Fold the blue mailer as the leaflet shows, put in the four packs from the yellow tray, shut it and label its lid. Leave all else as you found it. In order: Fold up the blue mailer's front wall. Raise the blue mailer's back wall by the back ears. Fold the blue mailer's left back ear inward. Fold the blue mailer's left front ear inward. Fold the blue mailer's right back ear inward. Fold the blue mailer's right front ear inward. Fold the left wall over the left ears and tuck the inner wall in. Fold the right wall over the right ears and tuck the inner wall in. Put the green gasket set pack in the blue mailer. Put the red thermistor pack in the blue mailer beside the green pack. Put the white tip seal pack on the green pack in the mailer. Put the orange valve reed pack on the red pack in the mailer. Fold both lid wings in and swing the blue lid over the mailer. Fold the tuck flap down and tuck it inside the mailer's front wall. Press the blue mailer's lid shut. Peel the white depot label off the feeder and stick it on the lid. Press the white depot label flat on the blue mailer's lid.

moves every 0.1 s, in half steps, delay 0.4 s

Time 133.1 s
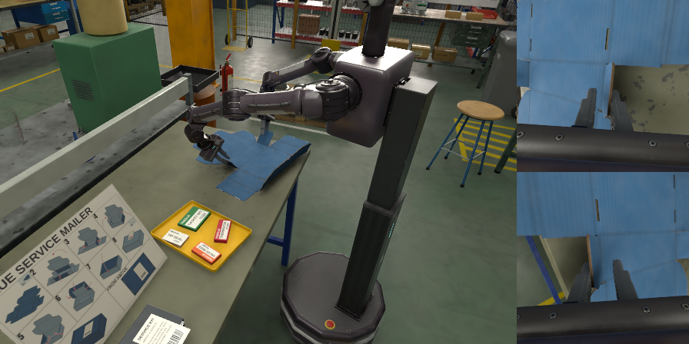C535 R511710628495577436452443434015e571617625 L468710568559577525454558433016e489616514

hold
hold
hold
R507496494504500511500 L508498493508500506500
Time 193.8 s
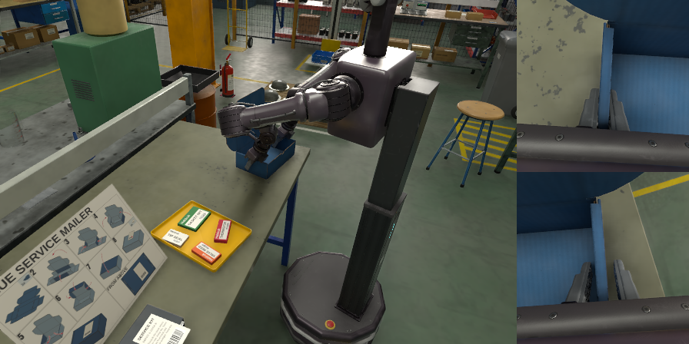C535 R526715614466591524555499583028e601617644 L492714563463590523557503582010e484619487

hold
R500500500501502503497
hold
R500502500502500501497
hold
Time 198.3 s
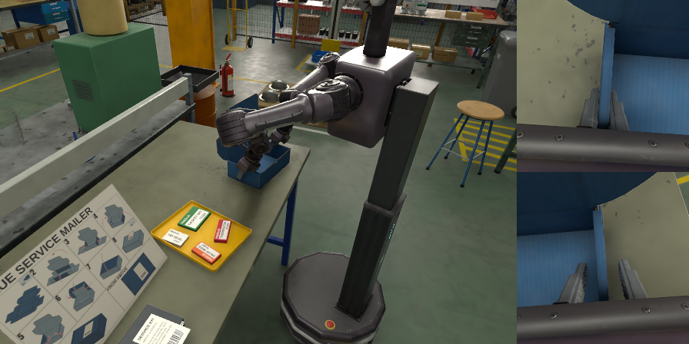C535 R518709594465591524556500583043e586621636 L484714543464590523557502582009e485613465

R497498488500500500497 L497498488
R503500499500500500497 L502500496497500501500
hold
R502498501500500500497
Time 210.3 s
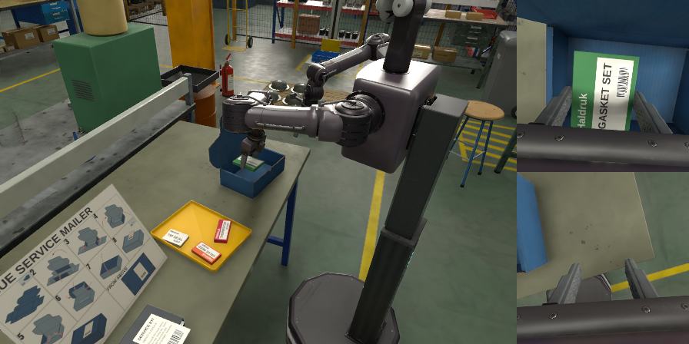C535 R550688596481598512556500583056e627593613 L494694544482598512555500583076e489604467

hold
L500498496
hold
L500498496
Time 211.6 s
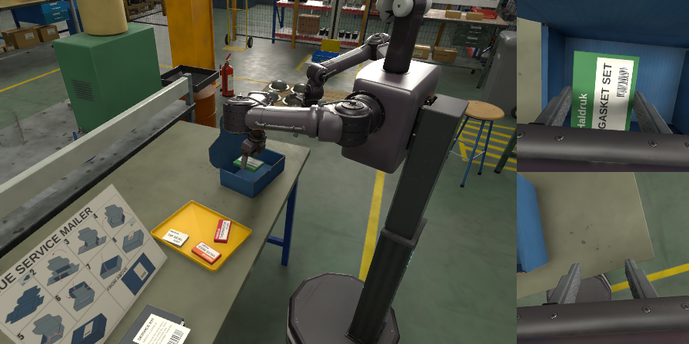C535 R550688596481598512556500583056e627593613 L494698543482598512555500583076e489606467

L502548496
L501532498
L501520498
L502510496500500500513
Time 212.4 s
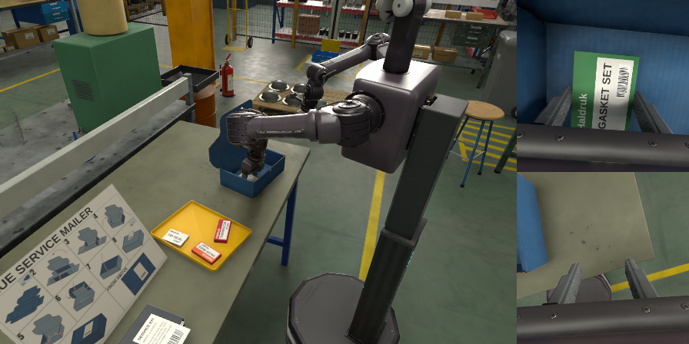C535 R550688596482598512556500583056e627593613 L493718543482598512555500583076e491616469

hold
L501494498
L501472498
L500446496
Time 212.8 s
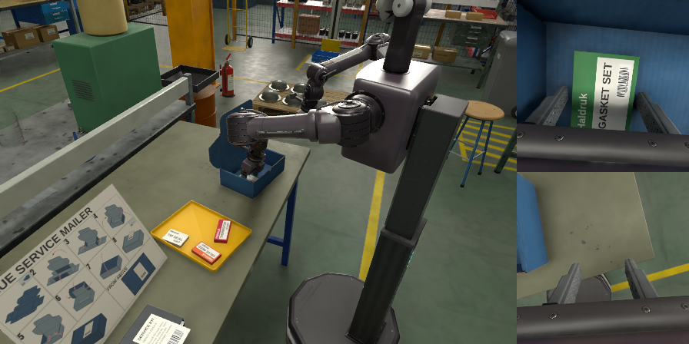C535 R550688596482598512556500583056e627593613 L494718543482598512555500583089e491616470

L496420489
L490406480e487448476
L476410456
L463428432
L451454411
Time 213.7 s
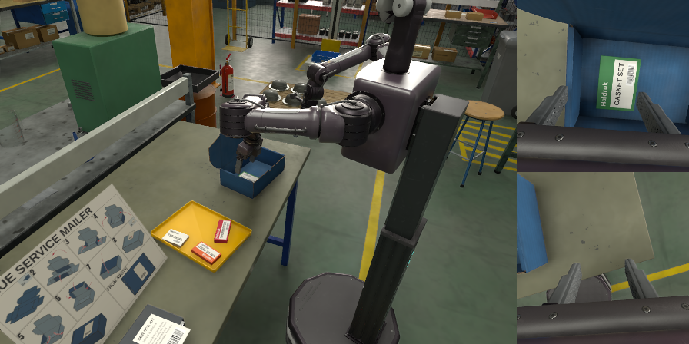C535 R550688596481598512556500583056e627593613 L487692532482598513555500583089e486602450

L489526387499502502497e531500404
L502540397499506502496
L501546412500514500500
L501546426500534500500
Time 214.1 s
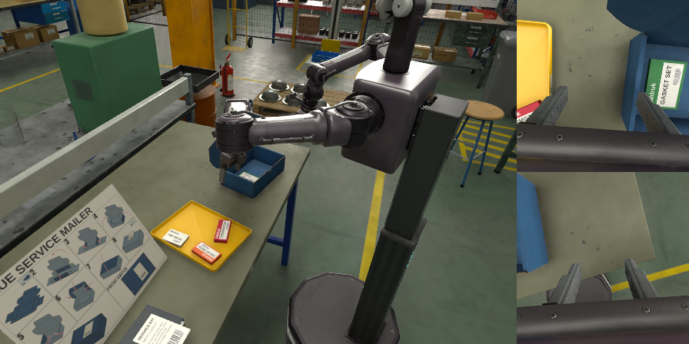C535 R550688596482598512556500583056e627593613 L473690508482598513555499583089e490601426

L499534440500554500497
L500520447500570500500
L502510448500580500497
L503506451500580500500
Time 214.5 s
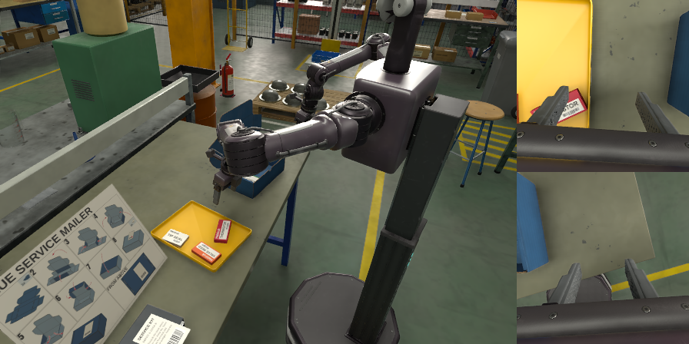C535 R550688596482598512556500583056e626593613 L472700486483598514563500578085e498602408

L503504455500574500497
L503502464500562500500
L501500474500548500497
L500500485500526500500
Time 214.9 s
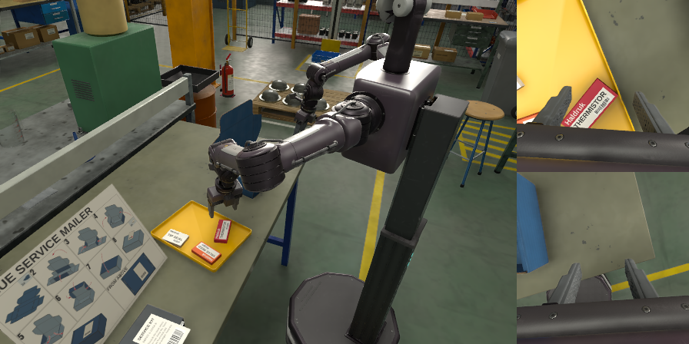C535 R550688596482598512556500583056e626593613 L472704474493598521594500534079e505602398

L503498495500508500497
hold
L502498501499498502497
hold
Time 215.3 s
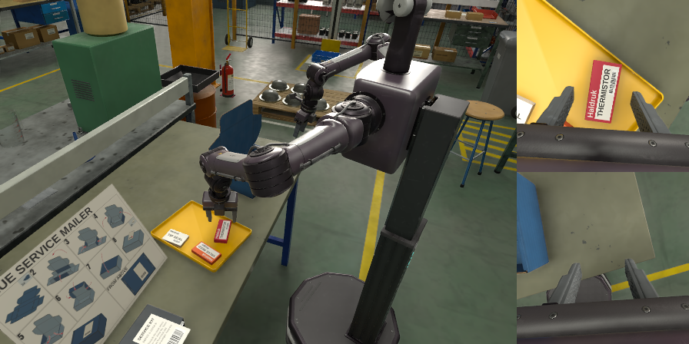C535 R550688596482598512556500583056e626593613 L472705467502598522600500492073e507602396

L504498502500500500500
L504500502
L503514499
L503530497502502501500
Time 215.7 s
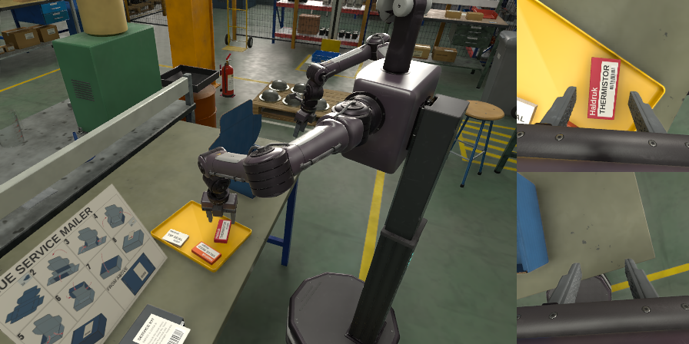C535 R550688596482598512556500583056e626593613 L472705467502598522600500491067e507602396

L503544497
L503552497
L504540500
L504520502500500500497
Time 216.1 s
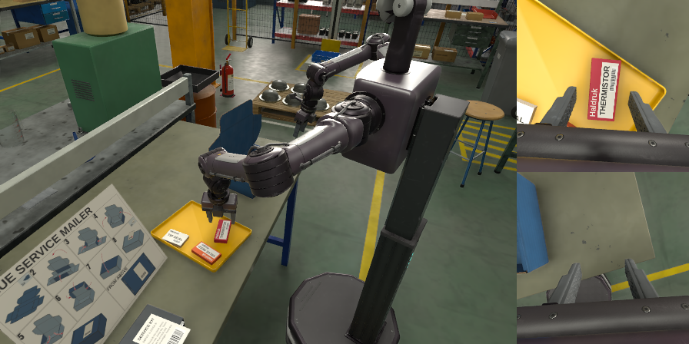C535 R550688596482598512556500583056e626593613 L472708467502598522600500491067e506603397

hold
L503500499500500500496
L503498499
hold
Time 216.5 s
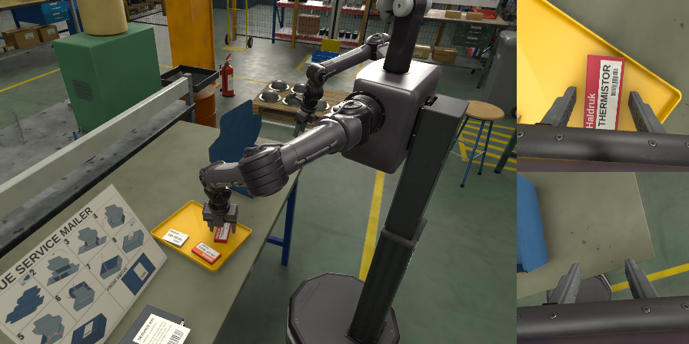C535 R549688596482598512556500583056e626593613 L473717467502597523600500490067e504605400

L503498499500500500497
hold
L503498499500500500497
hold
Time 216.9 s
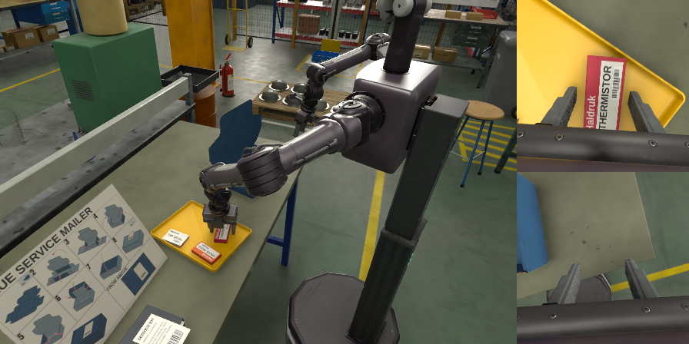C535 R550688596482598512556500583056e626593613 L473718467502597523600500490063e504605400

L502498501500500500497
hold
L502498501500500500497
L503498499
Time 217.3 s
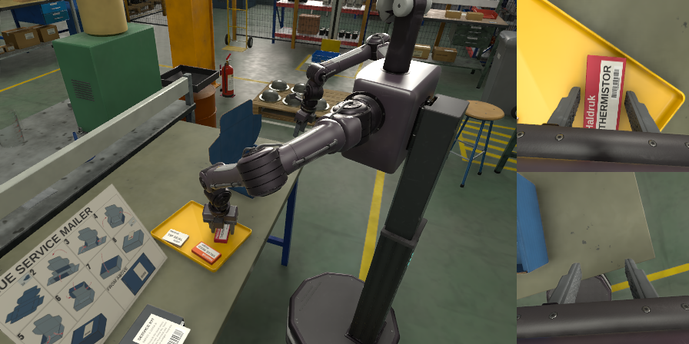C535 R550688596482598512556500583056e626593613 L473718467503597523600500490057e504605400

L503498499499500502497
hold
L503498499500500500497
hold
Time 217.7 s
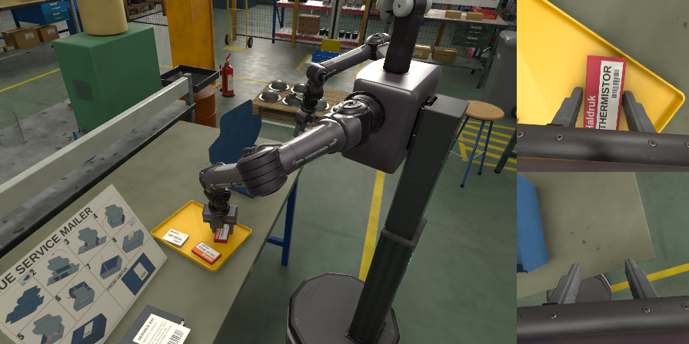C535 R550688596482598512556500583056e626593613 L472718467503597523600499490051e504605400

L502498501500500500497
hold
hold
L502494501500498500500
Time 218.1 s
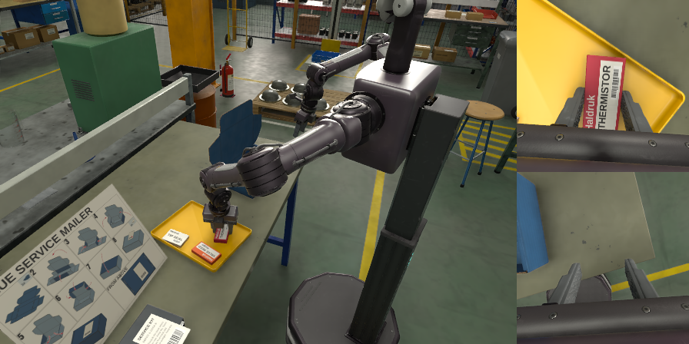C535 R550688596482598512556500583056e626593613 L473717466502597522600500490045e504605400

L503476508500494500500
L502458519502488501500
L503448541502470501500
L504444562500452500500e480486519
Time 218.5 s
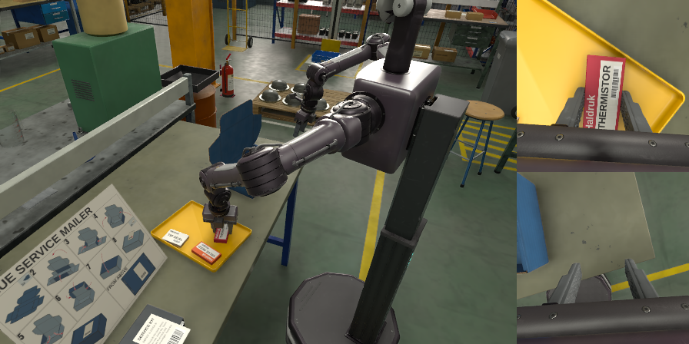C535 R550688596482598512556500583056e626593613 L472717467502597522600500490044e504605400

L504444577498434499500e470488537
L500442586500420500500
L503444588500416500500
L505446588500420500500
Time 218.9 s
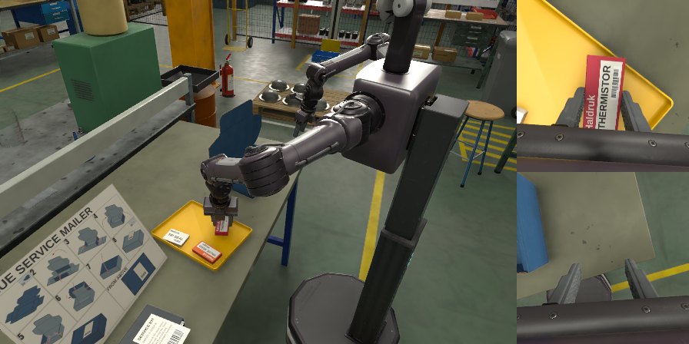C535 R550688596482598512556500583056e626593613 L473708473498597523600500508044e503603400

L511456595500436500500
L517470605500454500500
L533482610500472500500e462494624
L548490610500488500500e476498623
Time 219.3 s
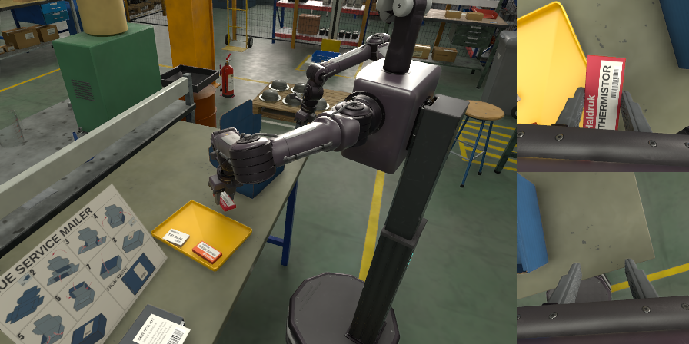C535 R549688596482598512556500583056e626593613 L473696492486597518579500562044e494602414

L560496607500496500500e487502622
L570500605
L573500604
L573504604e520496624
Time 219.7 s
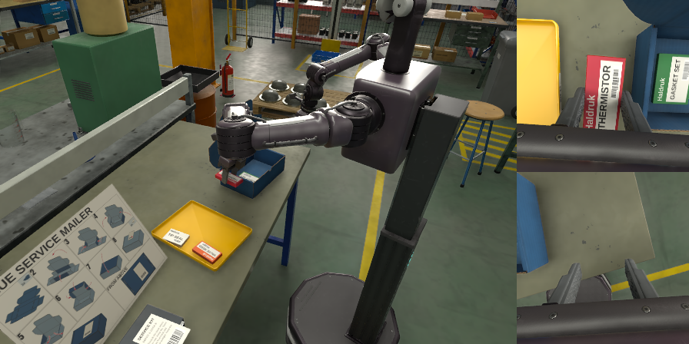C535 R550688596482598512556500583056e626593613 L477691513482597513557500582044e488601433

L566510599e530488620
L558512593
L547514575
L536512554
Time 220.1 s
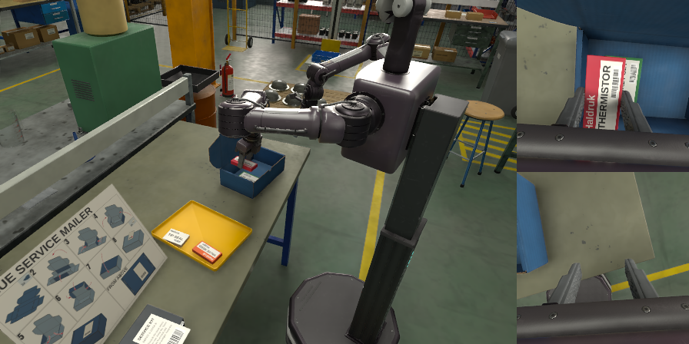C535 R550688596482598512556500583056e627593613 L493691540481597512556500583044e488601467

L519506526
hold
L500498496
hold
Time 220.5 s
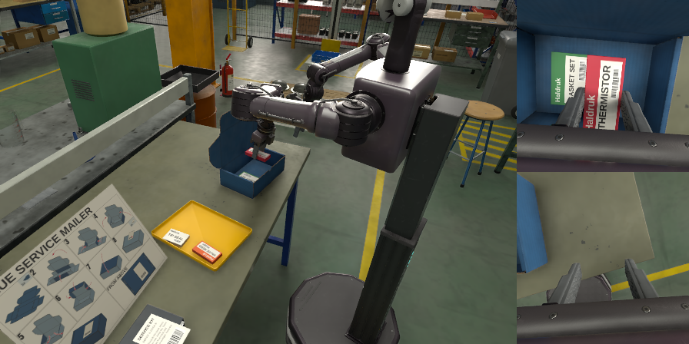C535 R550688596482598512556500583056e626593613 L504694559481597512556500583044e496603486

L501500498
L501514498
L500530496
L500548496
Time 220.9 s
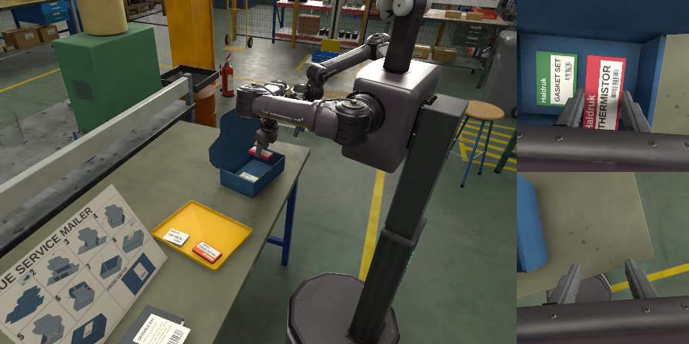C535 R550688596482598512556500583056e626593613 L506694561481597513556500583044e497603487

L499560497
L500566496
L502562496
L502550496
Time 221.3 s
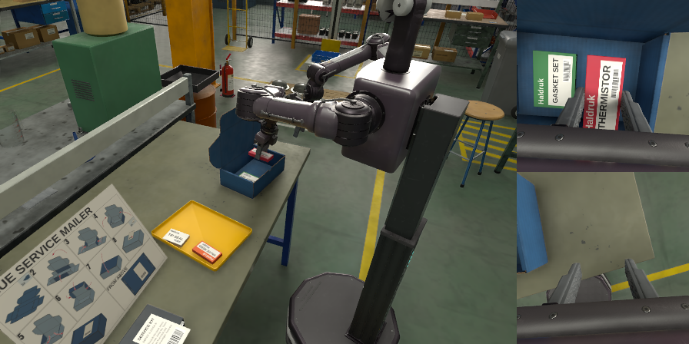C535 R550688596481598512556500583056e626593613 L506699561481597513556500583044e497607487

L501532498
L499518497
L500510496500500500513
hold
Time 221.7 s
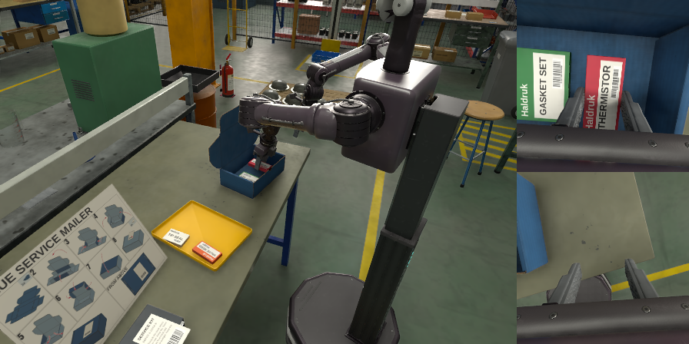C535 R550688596482598512556500583056e626593613 L506712561481597512556500583044e499613488

hold
hold
hold
L501498498
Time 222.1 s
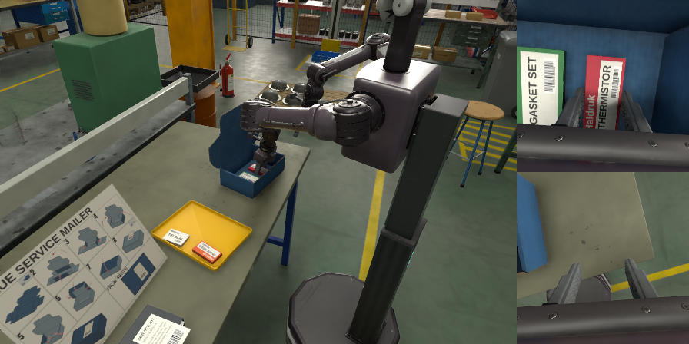C535 R550688596481598512556500583056e626593613 L506718561481597512556500583044e500616489

L501494498
L500470496
L498440495
L493414486e481450484
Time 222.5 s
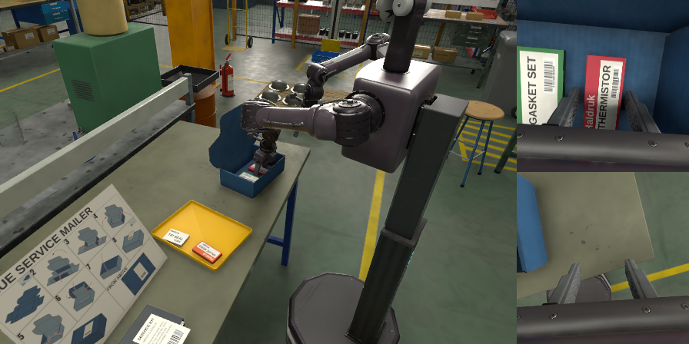C535 R550688596482598512556500583056e626593613 L506718561481597512556500583057e500616489

L487400472e474442470
L472410443e463446441
L455432417
L438458396
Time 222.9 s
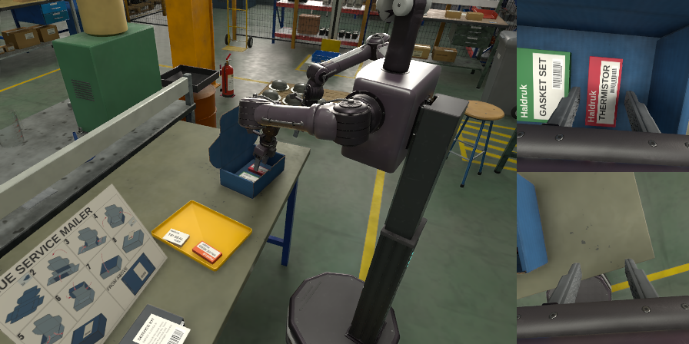C535 R550688596482598512556500583056e626593613 L505706560481597513556500583057e497609487

L430480386
L427494382
L425498381
L424500383e502494382
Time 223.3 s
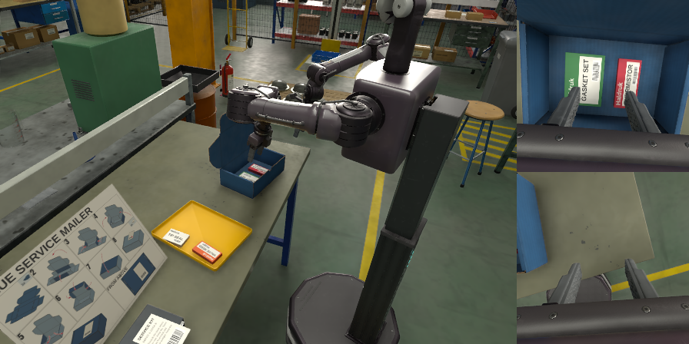C535 R550688596481598512556500583056e627594613 L495691544481597513556500583057e489599468

L426500384500500500527e512494389
L424506388500496500500e520500401
L424514394500492500540e524508416
L427516405500478500500e522506439
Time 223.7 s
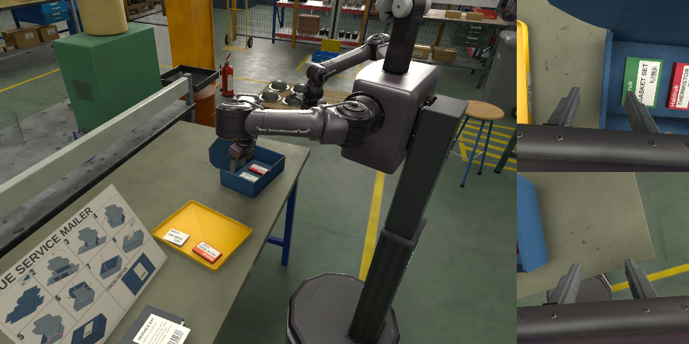C535 R550688596482598512556500583056e627593613 L478690518482597513556500583057e487598440

L434518414499458502500
L443524423499438502500
L450528433500422500500
L454530437500412500500
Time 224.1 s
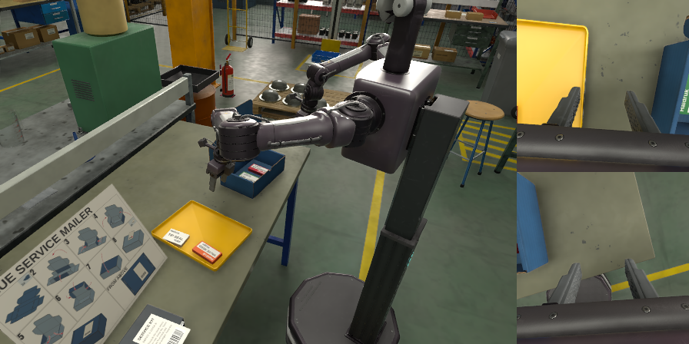C535 R550688596482598512556500583056e627593613 L461693495481597511549499587072e492598420

L453530439499408502500
L453524439499408502500e487510533
L454520437498410499500
L456512438500414500500
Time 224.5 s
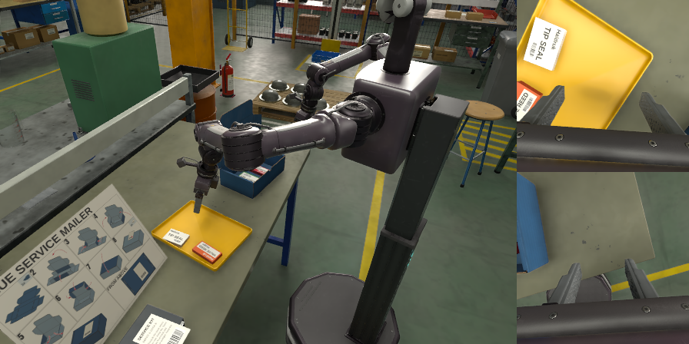C535 R550688596482598512556500583056e627593613 L449699479478598499493500600097e493601417

L459508441499420502500
L467504452499434502500
L477502465500450500500
L490500480500472500500
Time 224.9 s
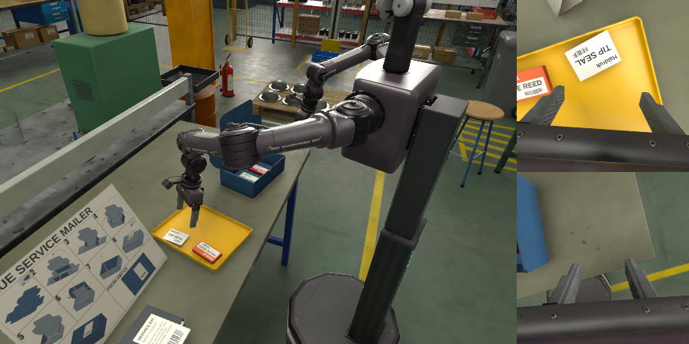C535 R549688596482598512556500583056e626593613 L438704465484598485431500573097e491604423

L500498496
hold
hold
hold
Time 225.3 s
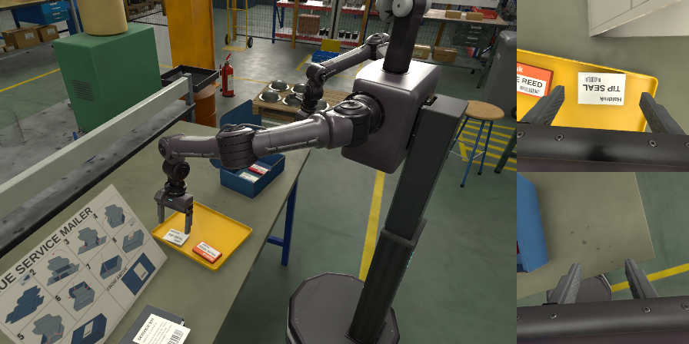C535 R549688596482598512556500583056e627593613 L432705457491598480409500541097e489606427

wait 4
L506512501
L508528502500498500500
L509544500
L506552501
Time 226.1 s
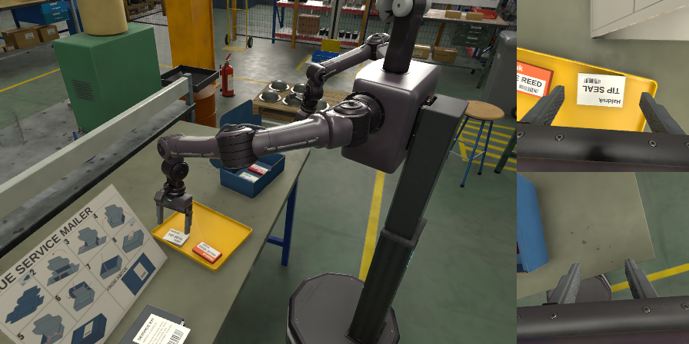C535 R550688596482598512556500583056e627593613 L432705457491597479409500541097e489606427

L504540500
L502518501499500502497
L503504499
hold
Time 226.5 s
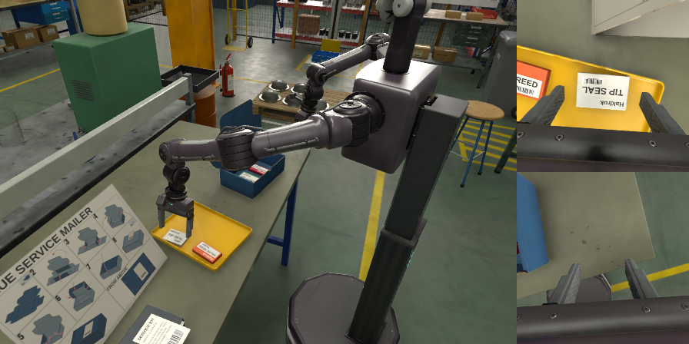C535 R550688596482598512556500583056e627593613 L433713457491597479408500540097e489611430

L503498499500500500497
hold
L502498501500500500497
hold
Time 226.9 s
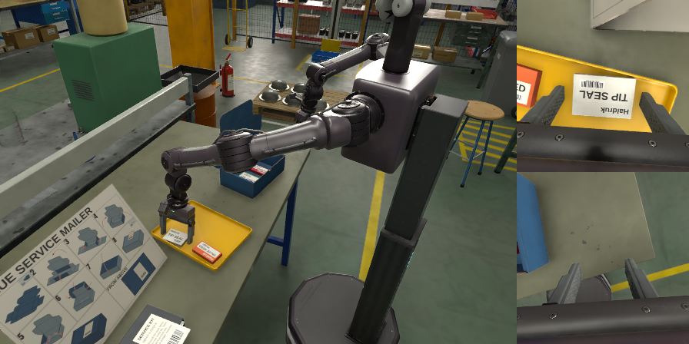C535 R550688596482598512556500583056e627593613 L433717457491597479408500540094e489612431

L504498500502500501497
hold
L503496499500500500497
hold
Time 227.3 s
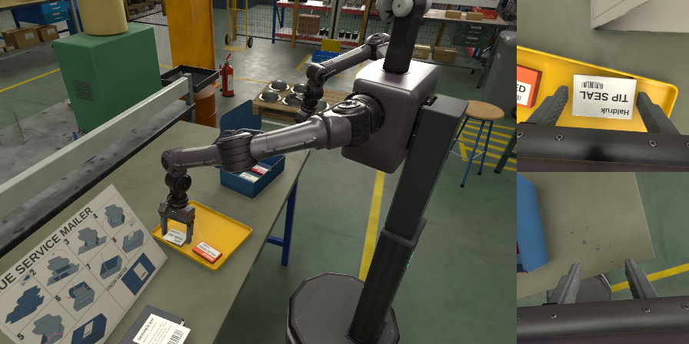C535 R550688596482598512556500583056e627593613 L433717457491597479408500540088e489612431

L503498499500500500497
hold
L503498499500500500497
hold
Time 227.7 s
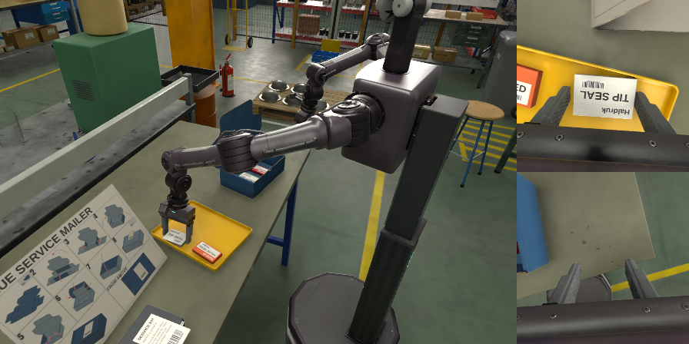C535 R550688596482598512556500583056e627593613 L433717457491597479408500540082e489612431

L504498500500500500497
hold
hold
L504494502
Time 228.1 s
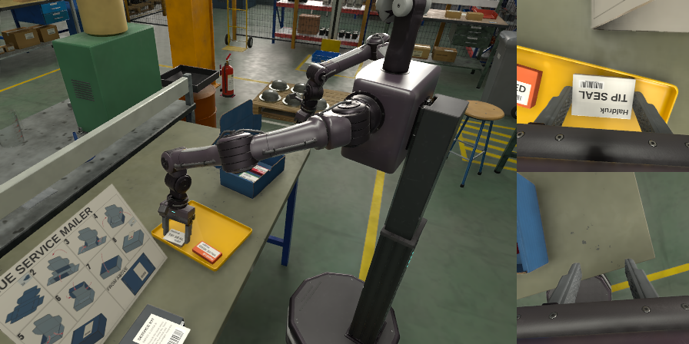C535 R550688596482598512556500583056e627593613 L433717457491597479408500540077e489612431

L507476508
L516454518500502500500
L534444540500506500500e497472497
L552442564500510500500e496472505
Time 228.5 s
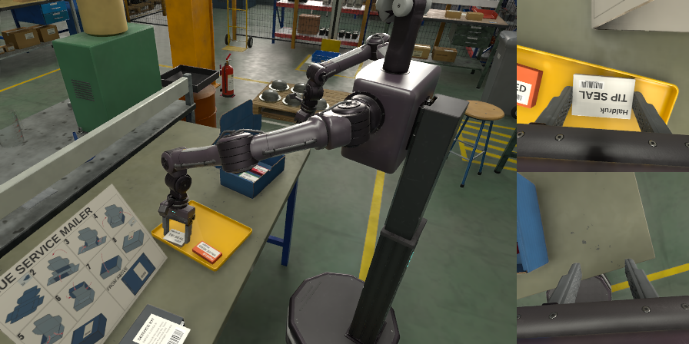C535 R550688596482598512556500583056e627593613 L433717457491597479408500540075e489612431

L564442580500512500500e495480515
L573444594500514500500e489470533
Re500508500 L577450600500514500500e485452557
L578452598498512499500e488442574
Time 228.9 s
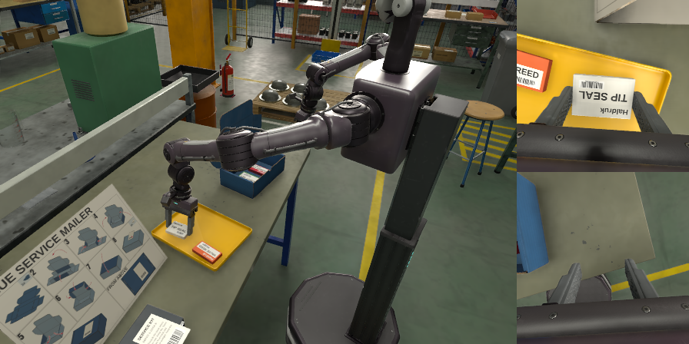C535 R549688596482598512556500583056e627593613 L438708464490597480410500543075e489606428

L579458601498508499500e492446584
L581472601500506500500e497458596
L582482604e506460606
L581488606e514466612
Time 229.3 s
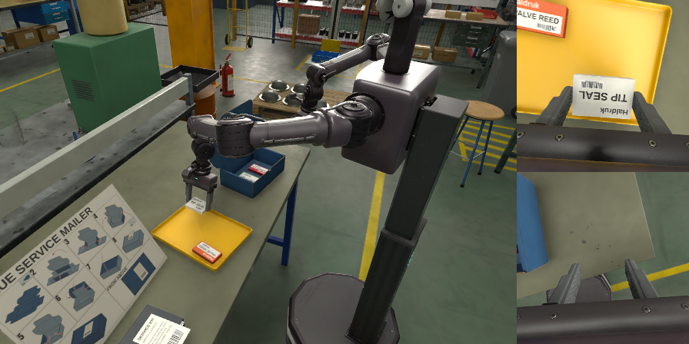C535 R550688596482598512556500583056e627593613 L454696485488597481415499552075e487596438

L579494605e522484614
L576500606e528500610
L572508602e537506610
L563514593e544510604
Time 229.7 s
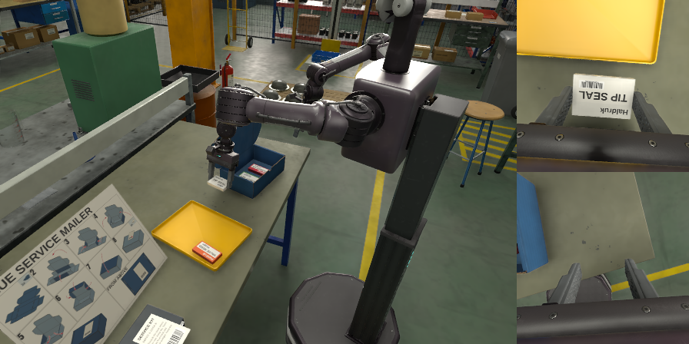C535 R550688596482598512556500583056e627593613 L472691508487597481417499555075e488587460

L550516578e541518583
L537514557e532522559
L520508529e520514533
hold
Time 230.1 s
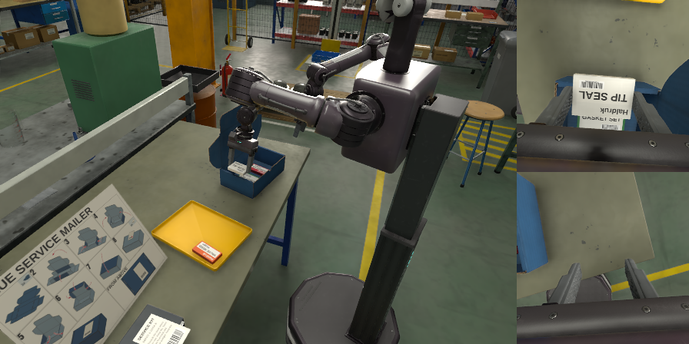C535 R550688596482598512556500583056e627593613 L488692531487597481417500555075e496587483

L500498496
hold
hold
hold
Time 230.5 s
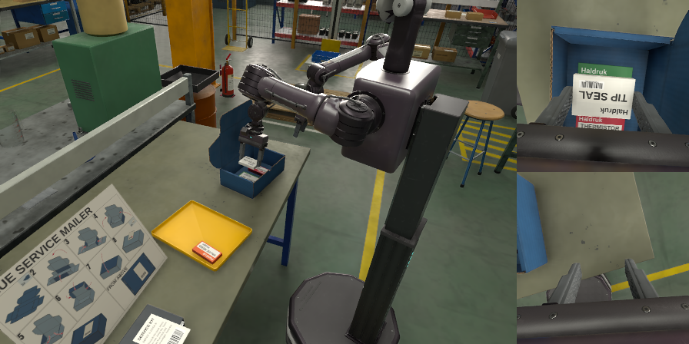C535 R550688596481598512556500583056e627593613 L495694543487597481417500555075e500590491

L500498496
hold
L498500495
L500500496
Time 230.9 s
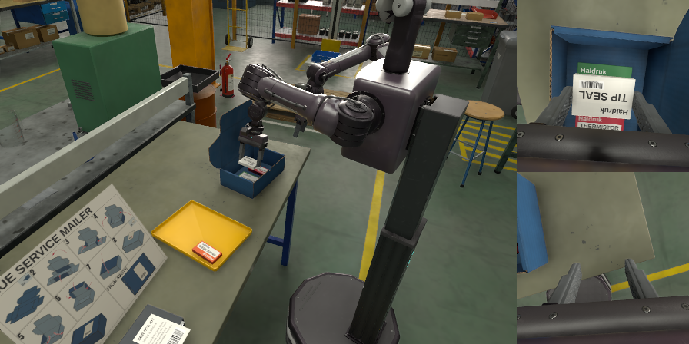C535 R550688596481598512556500583056e627593613 L494694542487597481417500555075e500590491

hold
hold
L502518496
L502540496
